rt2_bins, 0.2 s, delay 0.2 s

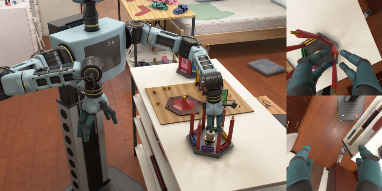R 386 -276 314, 0 0 -100, 0 100 0, 112, tips 19 -66 131, 19 66 131, -19 66 131, -19 -66 131. L 590 188 154, 14 7 -99, 42 -91 0, 27, tips 19 22 131, 19 -21 131, -19 -21 131, -19 21 131. Base. Camera 1118 -829 979, -58 63 -51, 74 68 -1

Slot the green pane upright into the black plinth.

0 128 128 128 128 128 128 0 128 128 128 128 128 128 128 128 128 128 128 128 116 152 150 126 131 141 194 128 128 128 128 128 128 128 128 128 128 128 128 128 128 128
